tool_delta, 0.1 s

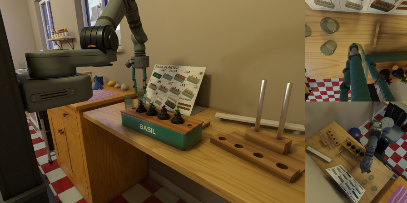R -71 230 1025, 0 100 1, 100 0 -2, 54. Base. Camera 370, -1 28 96, 100 2 0

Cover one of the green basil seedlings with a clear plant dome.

R467518461501499502498 B500500500
